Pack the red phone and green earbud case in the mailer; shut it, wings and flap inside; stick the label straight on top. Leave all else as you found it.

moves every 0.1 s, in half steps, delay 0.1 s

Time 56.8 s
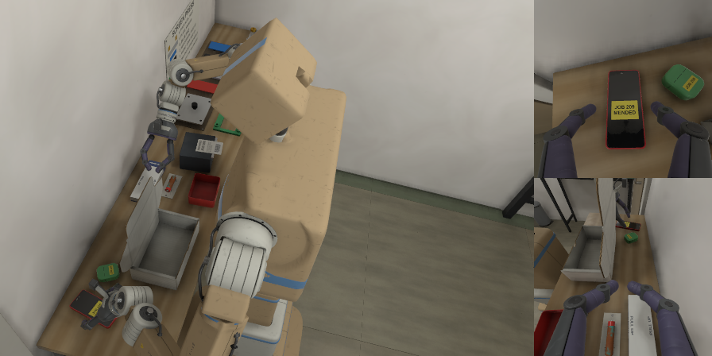C550 R445770479483564425402500522012t500485646i500514646e509710544 L420803379446580526543500590080t500549646i500452647e489742308

L495506503
L495508503
L496508501
L500506500500502500500
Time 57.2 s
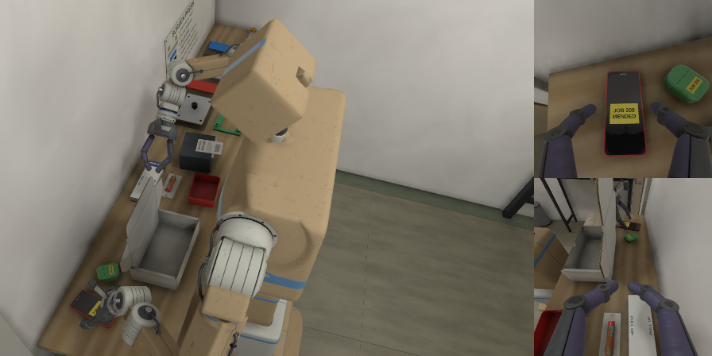C550 R445770479483564425402500522012t500485646i500514646e509710544 L419805380446580526543500590080t500549646i500452647e489742310

L502506500
L502508500
L502508500
L502506500
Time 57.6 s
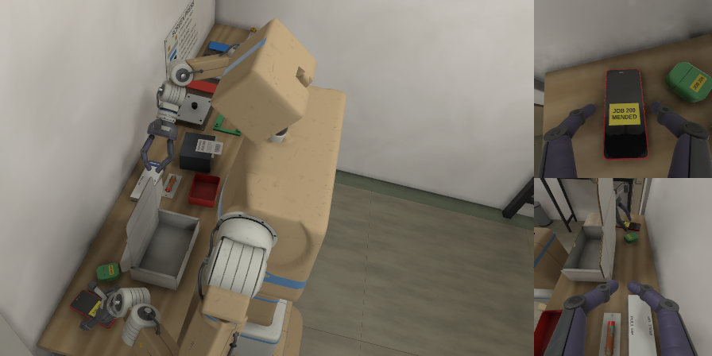C550 R445770479483564425402500522012t500485646i500514646e509710544 L419807380446580526544500590080t500549646i500452647e489743310

L502498500
hold
hold
hold
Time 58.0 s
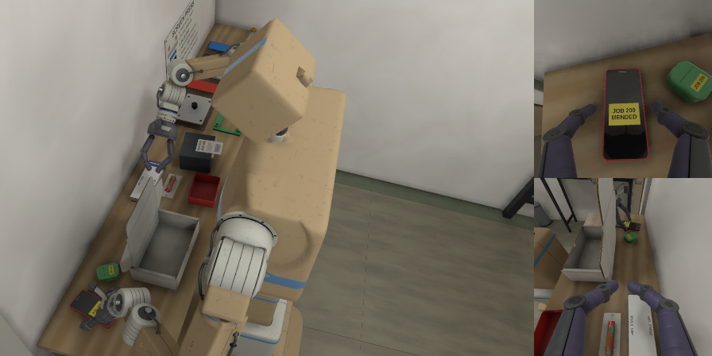C550 R445770479483564425402500522012t500485646i500514646e509710544 L419807380446580526544500590080t500549646i500452647e489743311

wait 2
Lt500495500i500503500
Lt500487500i500512500
hold
Lt500489500i500512500
Lt500499500i500502500
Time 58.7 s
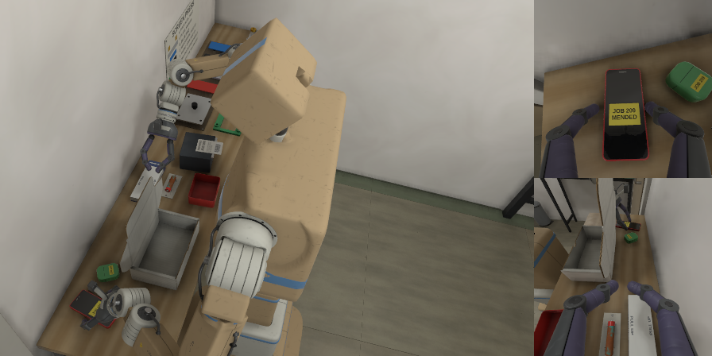C550 R445770479483564425402500522012t500485646i500514646e509710544 L419807380446580526544500590062t500539646i500459647e489743311

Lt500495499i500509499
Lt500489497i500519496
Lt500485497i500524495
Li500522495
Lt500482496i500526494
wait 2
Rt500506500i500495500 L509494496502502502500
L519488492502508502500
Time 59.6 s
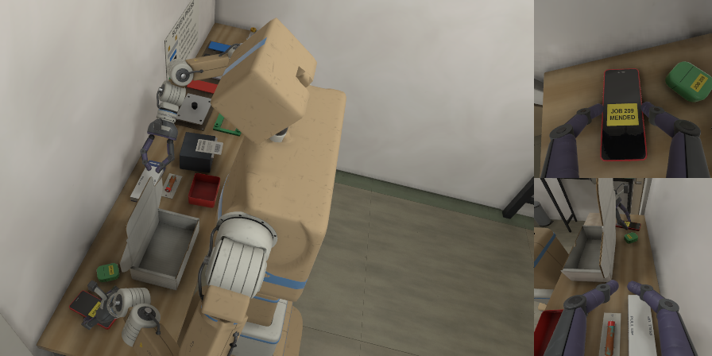C550 R445770479483564425402500522012t500485646i500514646e509710544 L419807380446580526544500590054t500535646i500464646e489743311

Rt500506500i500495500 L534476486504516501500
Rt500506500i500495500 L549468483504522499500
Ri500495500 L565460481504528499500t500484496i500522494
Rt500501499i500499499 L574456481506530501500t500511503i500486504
